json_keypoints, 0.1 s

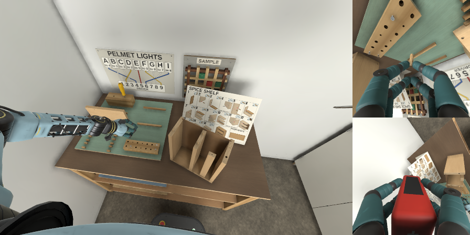R 366 -399 628, 63 0 -78, -60 65 -48, 33, tips 20 -23 130, 19 26 130, -19 23 130, -19 -25 131. L 529 309 155, 51 -37 -78, 70 71 12, 4, tips 18 9 131, 19 -10 131, -19 -7 130, -19 5 130. Base. Head 8 52. Camera 128 10 817, 61 9 -79, 14 -99 0
{"right": {"points": [290.1, -399.9, 721.5, 381.5, -416.6, 640.9, 349.6, -382.1, 615.4], "thumb": [19.5, -23.2, 129.8], "index": [18.6, 26.4, 130.2], "middle": [-18.6, 23.3, 129.9], "ring": [-18.6, -25.3, 130.7]}, "left": {"points": [468.1, 353.2, 248.2, 537.6, 317.6, 156.2, 521.2, 300.9, 153.3], "thumb": [18.3, 9.3, 130.6], "index": [18.6, -10.4, 131.0], "middle": [-18.6, -7.1, 130.3], "ring": [-18.6, 5.4, 130.3]}, "base": [0.0, 0.0, 0.000], "head": [0.139, 0.906]}

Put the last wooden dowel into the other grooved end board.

{"right": {"points": [289.9, -399.9, 722.2, 376.8, -411.8, 638.2, 353.8, -386.9, 619.7], "thumb": [18.2, 12.9, 110.8], "index": [19.6, -27.5, 84.2], "middle": [-17.6, -27.8, 89.9], "ring": [-17.6, 29.7, 85.7]}, "left": {"points": [473.6, 307.8, 283.4, 556.5, 272.2, 203.5, 543.3, 258.0, 198.7], "thumb": [18.3, 3.3, 128.6], "index": [18.6, -0.4, 127.0], "middle": [-18.6, 0.9, 127.3], "ring": [-18.6, -2.6, 127.3]}}
